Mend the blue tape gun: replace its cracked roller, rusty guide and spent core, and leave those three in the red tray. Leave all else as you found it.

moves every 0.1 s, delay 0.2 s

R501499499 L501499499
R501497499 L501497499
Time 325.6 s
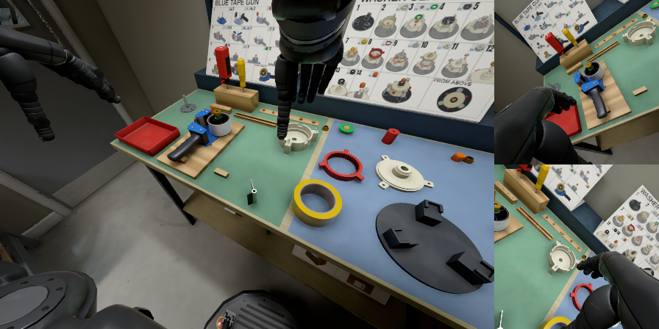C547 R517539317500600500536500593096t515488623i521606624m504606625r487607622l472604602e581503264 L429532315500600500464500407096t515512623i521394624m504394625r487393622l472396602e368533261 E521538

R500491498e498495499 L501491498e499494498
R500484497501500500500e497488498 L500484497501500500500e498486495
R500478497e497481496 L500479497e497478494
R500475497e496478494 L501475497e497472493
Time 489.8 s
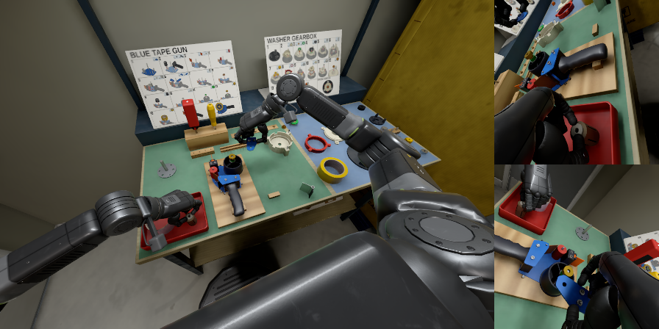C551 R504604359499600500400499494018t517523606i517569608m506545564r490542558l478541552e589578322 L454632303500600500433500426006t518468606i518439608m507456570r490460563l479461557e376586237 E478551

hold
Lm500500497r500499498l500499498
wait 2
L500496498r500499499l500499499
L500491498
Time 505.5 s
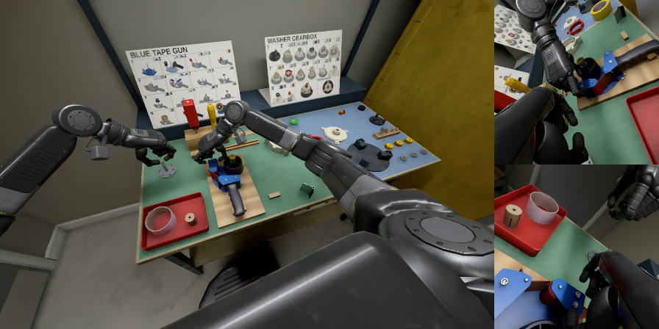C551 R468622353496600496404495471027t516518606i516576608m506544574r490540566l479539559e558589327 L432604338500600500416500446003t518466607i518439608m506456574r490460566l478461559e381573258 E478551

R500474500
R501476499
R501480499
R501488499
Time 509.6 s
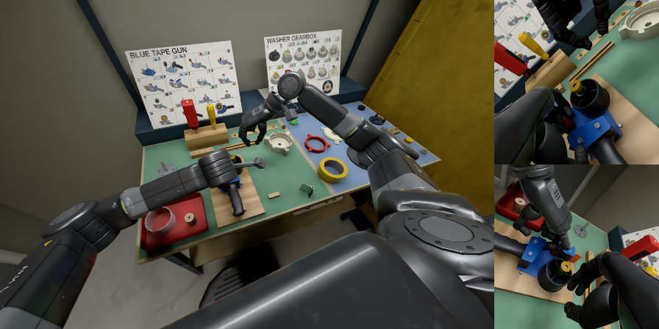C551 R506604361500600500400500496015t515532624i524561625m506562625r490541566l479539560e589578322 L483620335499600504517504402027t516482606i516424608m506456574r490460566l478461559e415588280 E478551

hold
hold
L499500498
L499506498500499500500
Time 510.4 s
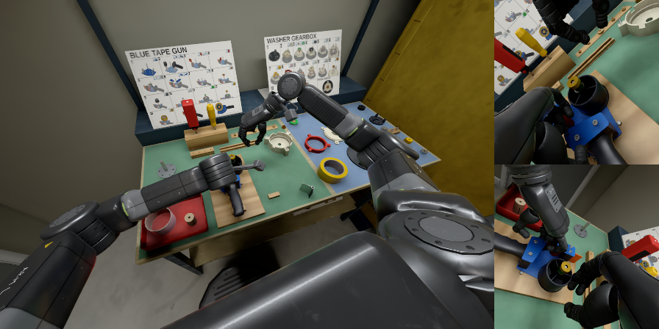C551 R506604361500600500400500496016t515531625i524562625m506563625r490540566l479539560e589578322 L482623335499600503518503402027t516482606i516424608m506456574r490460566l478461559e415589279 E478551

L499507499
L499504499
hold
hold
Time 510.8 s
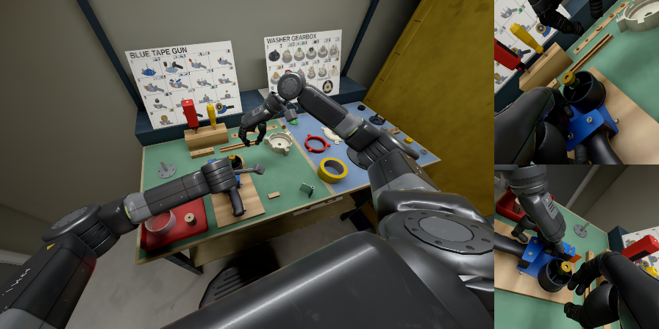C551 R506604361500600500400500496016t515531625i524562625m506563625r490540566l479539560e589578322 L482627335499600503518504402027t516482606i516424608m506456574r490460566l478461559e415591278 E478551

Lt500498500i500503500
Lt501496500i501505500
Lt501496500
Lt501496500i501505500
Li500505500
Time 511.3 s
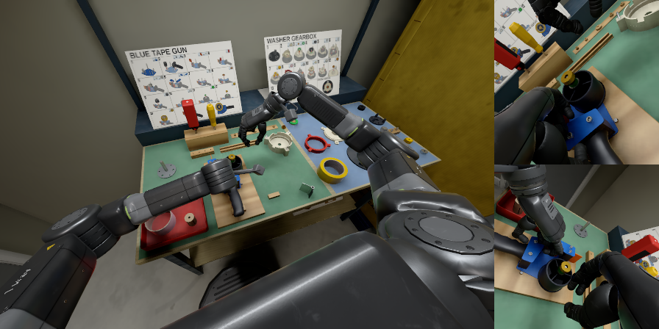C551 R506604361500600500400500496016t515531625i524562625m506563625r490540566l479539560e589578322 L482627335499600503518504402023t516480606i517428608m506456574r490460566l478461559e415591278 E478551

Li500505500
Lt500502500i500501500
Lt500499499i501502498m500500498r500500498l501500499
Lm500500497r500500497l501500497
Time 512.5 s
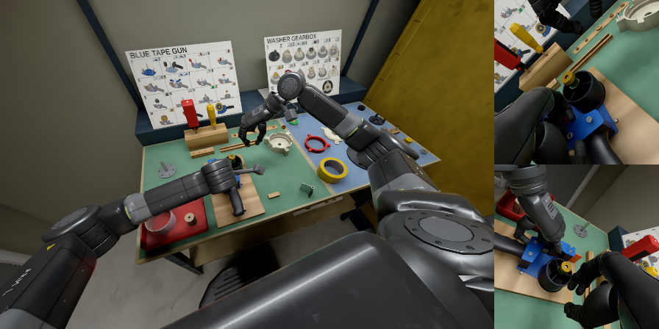C551 R506604361500600500400500496016t515531625i524562625m506563625r490540566l479539560e589578322 L483627335499600504518504402017t517476606i517432608m506456567r490460560l479460554e415591278 E478551

hold
hold
Lr500499499
hold
L499498498
L499495498
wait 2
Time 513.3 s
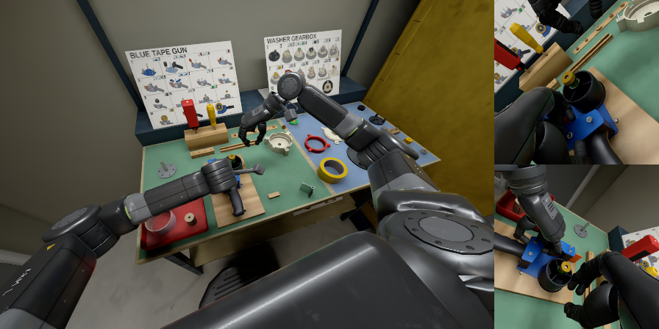C551 R506604361500600500400500496016t515531625i524562625m506563625r490540566l479539560e589578322 L483627335499600504518504402017t517476606i517432608m506455565r490458558l478459553e415591278 E478551

hold
hold
hold
L500498499
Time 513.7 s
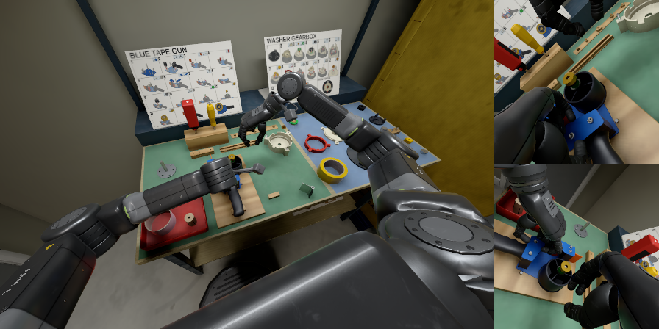C551 R506604361500600500400500496016t515531625i524562625m506563625r490540566l479539560e589578322 L482626335499600503518504402017t517476606i517432608m506455565r490458558l478459553e415591278 E478551

hold
hold
L500499498
hold
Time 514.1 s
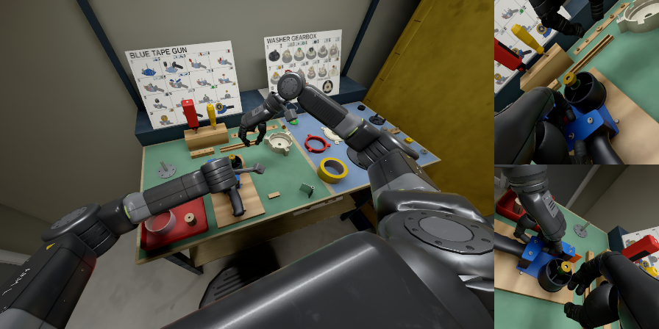C551 R506604361500600500400500496016t515531625i524562625m506563625r490540566l479539560e589578322 L483626335499600503518504402017t517476606i517432608m506455565r490458558l478459553e415591278 E478551

hold
hold
hold
L500497499
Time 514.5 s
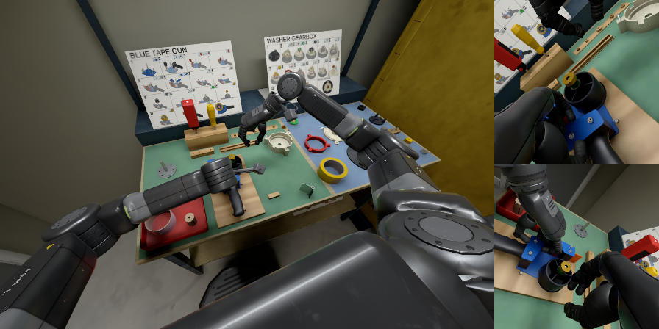C551 R506604361500600500400500496016t515531625i524562625m506563625r490540566l479539560e589578322 L483626335499600503518504402017t517476606i517432608m506455565r490458558l478459553e415591278 E478551

L500495499
L500492499
L499490498
L499489499
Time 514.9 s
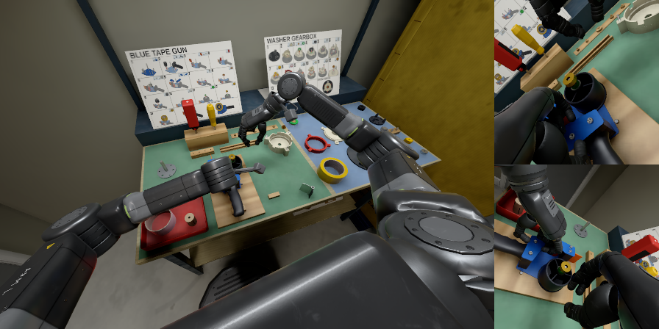C551 R506604361500600500400500496016t515531625i524562625m506563625r490540566l479539560e589578322 L483625335499600503518503402017t517476606i517432608m506455565r490458558l478459553e415590278 E478551

L499489499
L499492499i501505498
hold
hold
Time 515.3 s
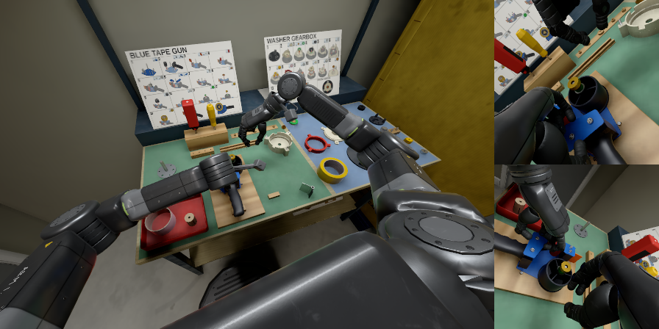C551 R506604361500600500400500496016t515531625i524562625m506563625r490540566l479539560e589578322 L483622335499600503518504402017t517476606i517432608m506455565r490458558l478459553e415589279 E478551

hold
L500489499
L498479499
L493475501501505500500
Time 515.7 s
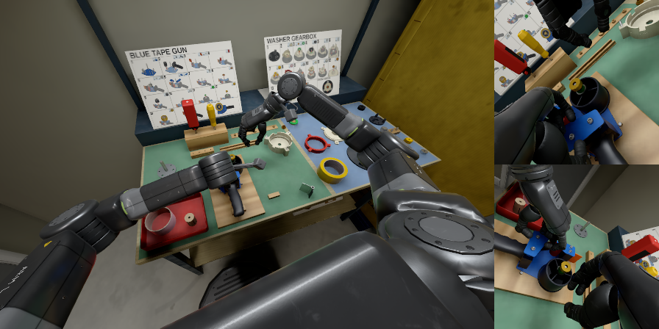C551 R506604361500600500400500496016t515531625i524562625m506563625r490540566l479539560e589578322 L483621335499600503518504402017t517476606i517432608m506455565r490458558l478459553e415589279 E478551

R498499498500499500500 L486478504500510500500
R489502492500493500500 L475484508499518500500e468484491
R478505485500486500500 L466489511499525500500e459483484
R467508478500477500500e472505512 L460491513499528500500
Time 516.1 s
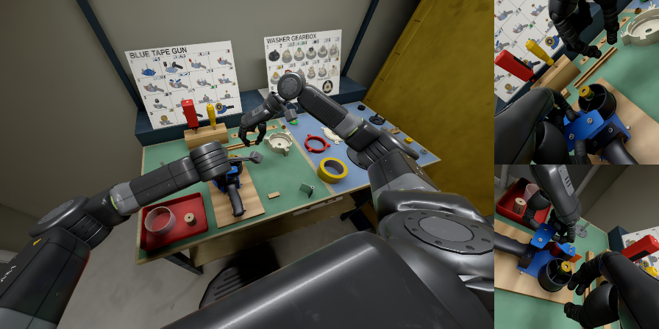C551 R505604361500600500400500495016t515531625i524562625m506563625r490540566l479539560e588578322 L480613336499600504512504401017t517476606i517432608m506455565r490458558l478459553e411585280 E478551

R460509473500472500500 L459491514499529499500
R455511470500469500500 L460491514499530499500
R455513469500468500500 L461492514499529500500
R458513472501470500500 L461491514500529500500
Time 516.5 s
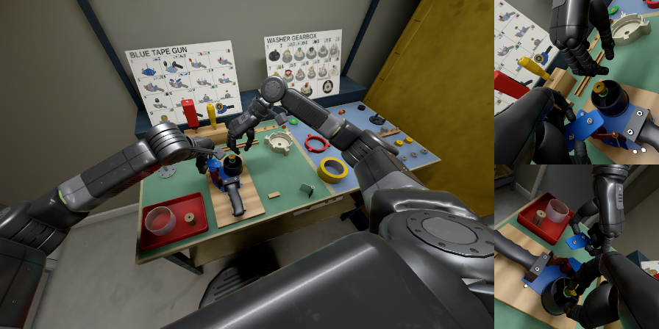C551 R494607353500600500406500467016t515531625i524562625m506563625r490540566l479539560e578581326 L466609341500600502474502403017t517476606i517432608m506455565r490458558l478459553e396578272 E478551

R463514475501473500500 L461491514500529500500
R474516482500481500500 L463492513500528500500
R485518488500489500500 L467493512500526500500
R495513495500496500500 L474493509500521500500
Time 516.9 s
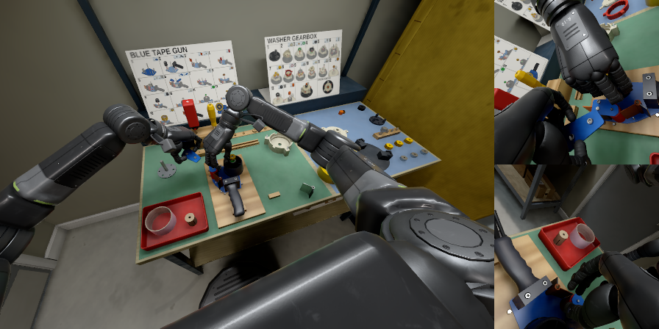C551 R477613342500600500428500431016t515531625i524562625m506563625r490540566l479539560e559584330 L450606347500600501438501422018t517476606i517432608m506455565r490458558l478459553e389573268 E478551

L483495506500515500500
R501499499 L491497502500508501500
L497498500
hold
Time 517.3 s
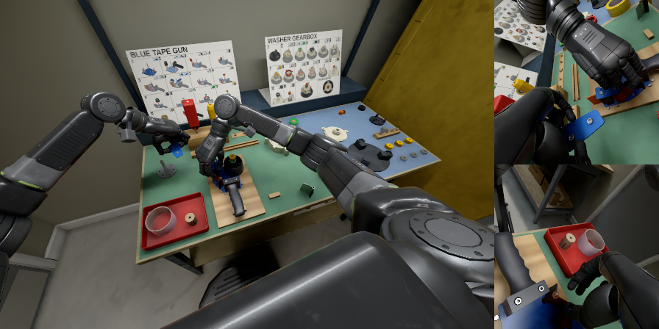C551 R473618340500600500435500424016t515531625i524562625m506563625r490540566l479539560e554586329 L439604352501600500417501444018t517476606i517432608m506455565r490458558l478459553e390570270 E478551

hold
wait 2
L501499499
R501499500 L501500499
hold
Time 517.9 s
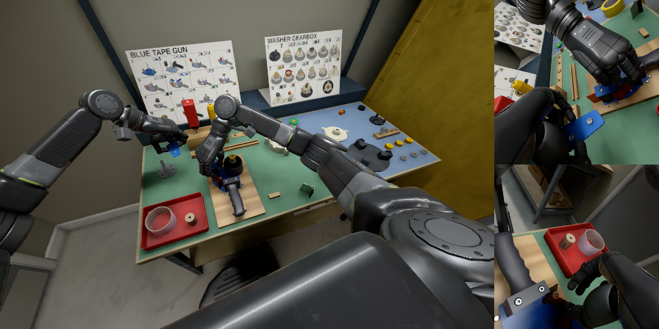C551 R473618339500600500435500424016t515531625i524562625m506563625r490540566l479539560e554586329 L438603352500600500416500446018t517476606i517432608m506455565r490458558l478459553e390570270 E478551

L501499499
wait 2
R501507498
R501516498
R501521498
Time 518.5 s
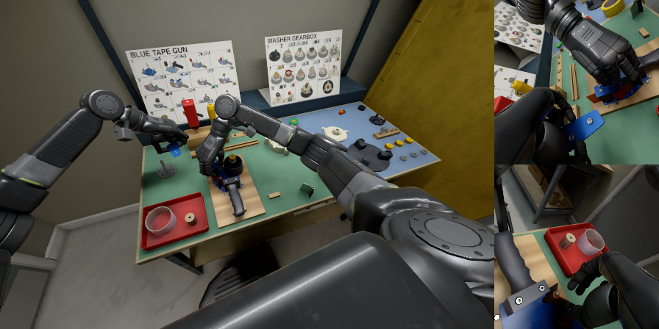C551 R473618340500600500435500424016t515531625i524562625m506563625r490540566l479539560e554586329 L438604352500600500416500446018t517476606i517432608m506455565r490458558l478459553e390570270 E478551

R500518499
R500510499
R500503499
R500499499
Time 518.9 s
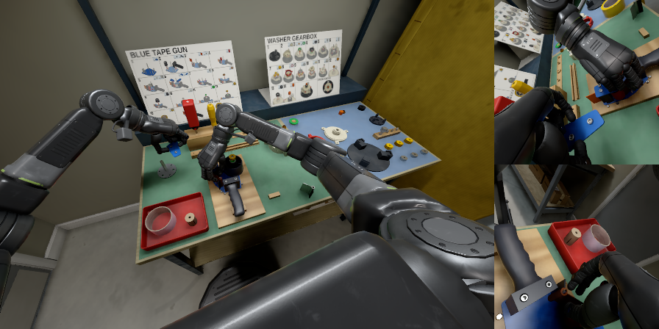C551 R473626339500600500435500424016t515531625i524562625m506563625r490540566l479539560e554589328 L438604352500600500416500446018t517476606i517432608m506455565r490458558l478459553e390570270 E478551

Rt500505500i500497500m500497500
Rt500507500i500495500m500495500
Ri500495500m500495500
Rt500506500i500494500m500495500
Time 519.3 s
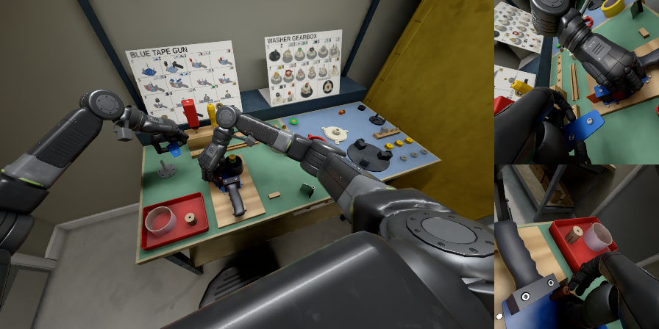C551 R473627339500600500435500424013t515533625i524561626m506561625r490540566l479539560e554589328 L438604352500600500416500446018t517476606i517432608m506455565r490458558l478459553e390570270 E478551

Rt500506500i500494500m500495500
Ri500494500m500495500
Rm500495500
Rt500508497i499497498m500498498l500500499
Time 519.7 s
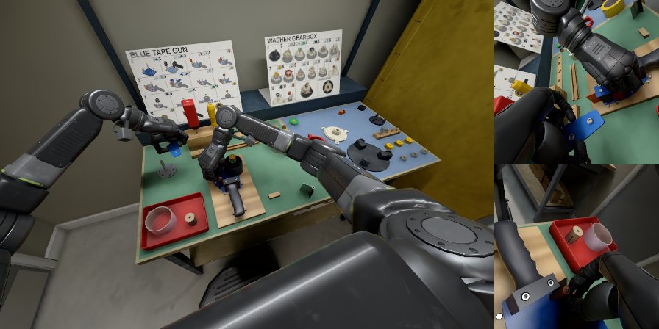C551 R473627339500600500435500424000t515540625i524554626m506555626r490540566l479539560e554589328 L438604352500600500416500446018t517476606i517432608m506455565r490458558l478459553e390570270 E478551

Rt501515494i498494497m499496497r500500497l500500497
Rt502520491i498492496m499493495l501500497
Rt502518493r500500497 Lt499499500r500499500
R500497499t502513495i498493497m500493497r500500497l501501497
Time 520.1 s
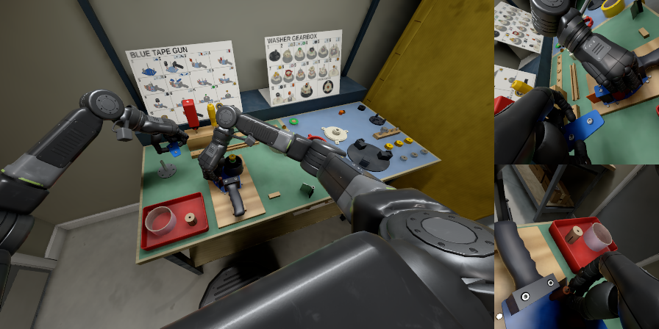C551 R473627339500600500435500424000t515542625i524553626m506555625r490540564l478539558e554589328 L438604352500600500416500446018t517476606i517432608m506455565r490458558l478459553e390570270 E478551

R500490499t501512496m500494498
R500481499r500500497
R501476499i499494498r500500497l500500498
R501475499
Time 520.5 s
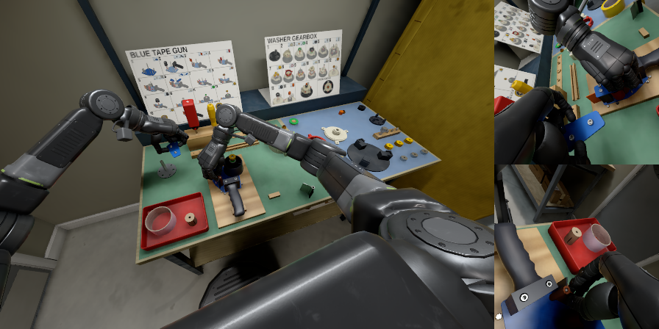C551 R473624339500600500435500424000t515542625i523553625m506554625r490540561l479540555e554589328 L438604352500600500416500446018t516476607i517432608m506455565r490458558l478459553e390570270 E478551

R500474499t502513495r500501497l500500498
R500475498e498487506
R497477495500501500500
R492481490500503500500m499494497r499501499l500501499
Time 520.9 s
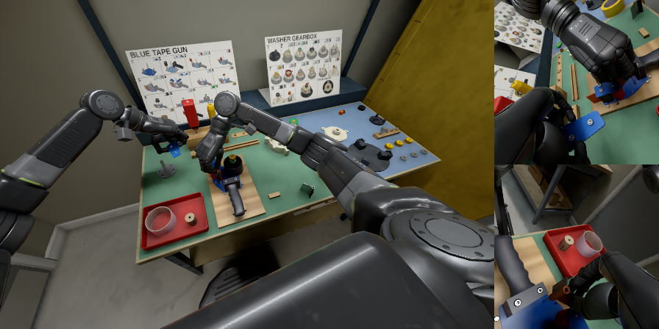C551 R473616339500600500435500424000t515542625i524553626m506554625r490540558l479540553e554585330 L438604352500600500416500446018t516476607i517432608m506455565r490458558l478459553e390570270 E478551

R483490481500506500500
R475499473500509500500 L500499499
R470506465500511500500r500502499l500501499
R467507462500512501500
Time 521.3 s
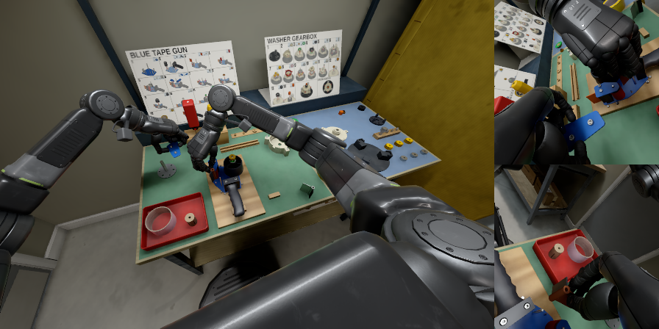C551 R468609334500600500431500428000t515542624i524553626m506554625r490541557l478541552e552582331 L438604352500600500416500446018t516476607i517432608m506455565r490458558l478459553e390570270 E478551

R468508463500512501500
R471509467500511501500t502514495i498493497m500494496
R479511475500508500500t502516494i498492497m500493496
R486512483500505500500t502517493i498491496m500492496
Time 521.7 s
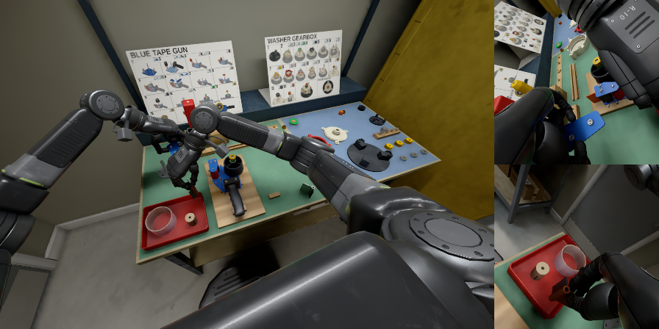C551 R455612320500600500420500441000t515542624i524553626m506554625r490543556l478542551e546587329 L438604352500600500416500446018t516476607i517432608m506455565r490458558l478459553e390570270 E478551

R494508492t501512496i498494498m500495498
R499502497500501501500
Rm499494497
Ri499493497
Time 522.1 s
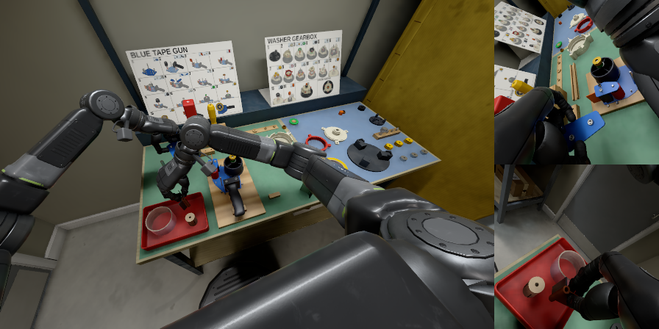C551 R449616314500600500416500446000t515542624i524553626m507554625r490543556l478542551e542590327 L438604352500600500416500446018t516476607i517432608m506455565r490458558l478459553e391570270 E478551

R501501499
R501508499
R501517500
R501522500
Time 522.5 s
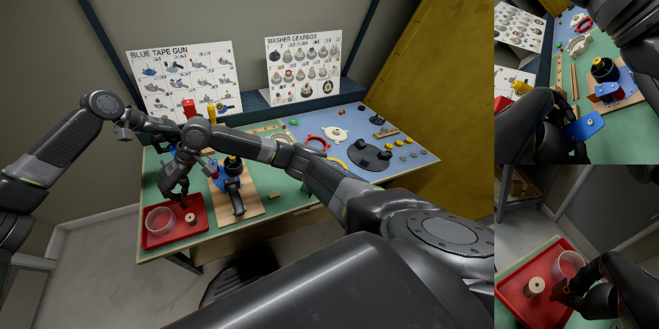C551 R450617314500600500416500446000t515542625i524553625m506554625r490543556l478542551e542591326 L438604352500600500416500446018t516476607i517432608m506455565r490458558l478459553e390570270 E478551

R501522500
R501521499
R501518499t501509497i499495499m500496498
R501511499t500503499i500498499m500498499
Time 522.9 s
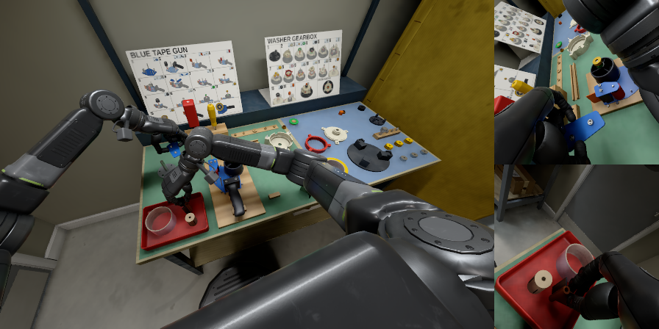C551 R450626315500600500416500446000t515542625i524553625m506554625r490543556l478542551e543594324 L438604352500600500416500446018t516476607i517432608m506455565r490458558l478459553e390570270 E478551

Rt500499500i500501500m500501500
Rt500499500m500501500
R501499499t500498500i500502500m500502500
Rt500498500i500503500m500502500
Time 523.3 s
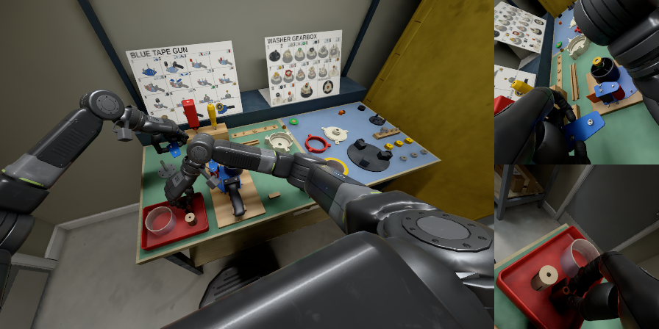C551 R450630314500600500416500446000t515540625i524554625m506555625r490543556l478542551e544597323 L438604352500600500416500446018t516476607i517432608m506455565r490458558l478459553e390570270 E478551

Rt500494500i500506500m500506500r500499501l500499501
Rt500492500i500507500m500506500r500499502 Lt500498498
Rm500504500r500498506l500499504
Rr500499505l501497505
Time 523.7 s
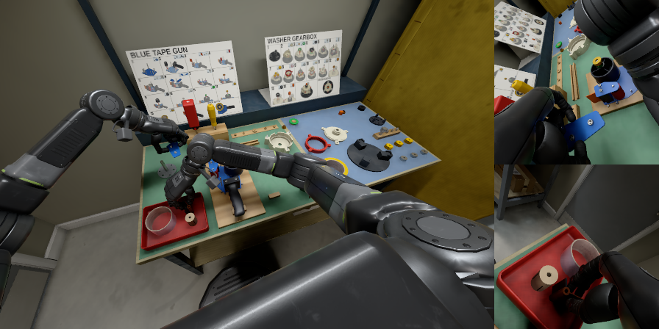C551 R450630314500600500416500446008t515536625i524558625m506560625r490542556l478542551e544597323 L438604352500600500416500446018t516476607i517432608m506455565r490458558l478459553e390570270 E478551

Rl501498506
Rr500500502
Rr500500502l500501503
Rr500500502l501500502
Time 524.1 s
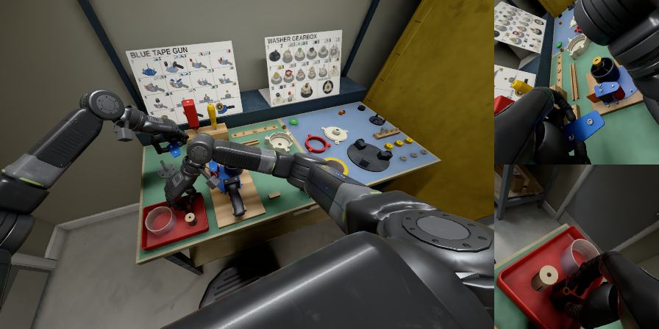C551 R450630314500600500416500446016t515531625i524562625m506562625r490541562l478539557e544597323 L438604352500600500416500446018t516476607i517432608m506455565r490458558l478459553e390570270 E478551

Rr500500502
Rr500500502
hold
R500497499r500500502
R500487500i499500500
R501475500
